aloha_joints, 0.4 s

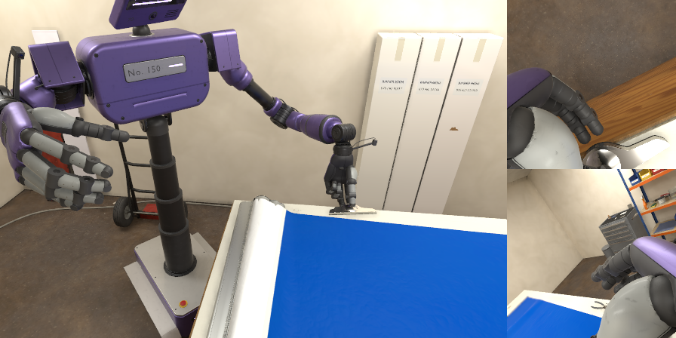R joints 43 64 -16 121 -119 53 -85, 796 -379 1518, 45 81 -38, 89 -46 5, 168, tips 26 -19 216, 37 182 218, 7 183 219, -22 184 213, -49 181 180. L joints 13 43 -5 95 52 -87 153, 749 586 908, 66 -47 -59, 48 -34 81, 53, tips 26 -42 217, 41 -121 219, 11 -121 219, -17 -70 116, -37 -68 105. Torso joints 655. Camera 1471 -507 1840, -69 51 -51, 60 80 -1
[0.223, 0.743, -0.094, 1.662, 0.905, -1.513, 2.663, 0.31, 0.026, -0.042, 0.217, 0.041, -0.121, 0.219, 0.011, -0.121, 0.219, -0.017, -0.070, 0.116, -0.037, -0.068, 0.105, 0.747, 1.118, -0.288, 2.116, -2.070, 0.924, -1.476, 1.00, 0.026, -0.019, 0.216, 0.037, 0.182, 0.218, 0.007, 0.183, 0.219, -0.022, 0.184, 0.213, -0.049, 0.181, 0.180, 0.655]

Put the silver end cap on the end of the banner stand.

[0.221, 0.738, -0.098, 1.652, 0.898, -1.503, 2.659, 0.31, 0.026, -0.042, 0.218, 0.041, -0.121, 0.219, 0.011, -0.122, 0.219, -0.017, -0.070, 0.116, -0.037, -0.068, 0.105, 0.748, 1.117, -0.288, 2.115, -2.070, 0.924, -1.476, 1.00, 0.026, -0.018, 0.216, 0.037, 0.182, 0.218, 0.007, 0.183, 0.219, -0.022, 0.184, 0.213, -0.049, 0.181, 0.180, 0.655]
